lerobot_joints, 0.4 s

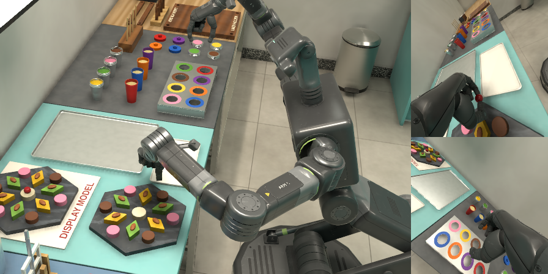R joints 146 75 -76 111 -85 104 -143, 440 -363 266, -1 0 -100, 100 -1 -1, 32, tips 15 14 124, 15 79 126, 6 44 74, -10 40 66, -21 39 59. L joints 115 46 -88 95 115 -65 -34, 559 126 59, 0 0 -100, -18 98 0, 7, tips 17 -31 106, 18 -61 108, 7 -44 69, -10 -41 61, -21 -40 56. Torso joints 94. Base. Camera 515 1382 1139, -6 -80 -60, -100 2 7
{"right_j1.pos": 146.2, "right_j2.pos": 75.0, "right_j3.pos": -76.1, "right_j4.pos": 110.5, "right_j5.pos": -84.6, "right_j6.pos": 103.8, "right_j7.pos": -143.4, "right_grip.pos": 33, "right_thumb_x.pos": 14.6, "right_thumb_y.pos": 14.3, "right_thumb_z.pos": 124.3, "right_index_x.pos": 15.0, "right_index_y.pos": 78.9, "right_index_z.pos": 125.7, "right_middle_x.pos": 6.1, "right_middle_y.pos": 43.8, "right_middle_z.pos": 73.8, "right_ring_x.pos": -10.2, "right_ring_y.pos": 39.9, "right_ring_z.pos": 66.1, "right_little_x.pos": -21.1, "right_little_y.pos": 39.3, "right_little_z.pos": 59.3, "left_j1.pos": 115.3, "left_j2.pos": 46.2, "left_j3.pos": -87.7, "left_j4.pos": 94.5, "left_j5.pos": 115.3, "left_j6.pos": -65.0, "left_j7.pos": -34.0, "left_grip.pos": 7, "left_thumb_x.pos": 17.4, "left_thumb_y.pos": -30.8, "left_thumb_z.pos": 106.4, "left_index_x.pos": 17.9, "left_index_y.pos": -61.1, "left_index_z.pos": 108.1, "left_middle_x.pos": 6.6, "left_middle_y.pos": -43.9, "left_middle_z.pos": 68.8, "left_ring_x.pos": -9.7, "left_ring_y.pos": -41.2, "left_ring_z.pos": 61.2, "left_little_x.pos": -21.5, "left_little_y.pos": -40.3, "left_little_z.pos": 55.6, "t1.pos": 94.4, "forward.pos": 0.0, "left.pos": 0.0, "turn_left.pos": 0.0}

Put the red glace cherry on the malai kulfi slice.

{"right_j1.pos": 146.1, "right_j2.pos": 75.1, "right_j3.pos": -76.2, "right_j4.pos": 110.6, "right_j5.pos": -84.6, "right_j6.pos": 103.7, "right_j7.pos": -143.4, "right_grip.pos": 33, "right_thumb_x.pos": 14.8, "right_thumb_y.pos": 14.0, "right_thumb_z.pos": 124.3, "right_index_x.pos": 15.0, "right_index_y.pos": 78.8, "right_index_z.pos": 125.7, "right_middle_x.pos": 5.8, "right_middle_y.pos": 43.9, "right_middle_z.pos": 73.5, "right_ring_x.pos": -10.3, "right_ring_y.pos": 39.9, "right_ring_z.pos": 66.1, "right_little_x.pos": -21.6, "right_little_y.pos": 39.1, "right_little_z.pos": 59.6, "left_j1.pos": 112.4, "left_j2.pos": 51.2, "left_j3.pos": -84.5, "left_j4.pos": 82.7, "left_j5.pos": 119.1, "left_j6.pos": -73.9, "left_j7.pos": -49.5, "left_grip.pos": 5, "left_thumb_x.pos": 17.3, "left_thumb_y.pos": -31.9, "left_thumb_z.pos": 105.6, "left_index_x.pos": 17.9, "left_index_y.pos": -58.6, "left_index_z.pos": 106.9, "left_middle_x.pos": 6.6, "left_middle_y.pos": -43.9, "left_middle_z.pos": 69.4, "left_ring_x.pos": -9.8, "left_ring_y.pos": -41.5, "left_ring_z.pos": 61.1, "left_little_x.pos": -21.2, "left_little_y.pos": -40.3, "left_little_z.pos": 55.6, "t1.pos": 94.8, "forward.pos": 0.1, "left.pos": 0.0, "turn_left.pos": 0.0}
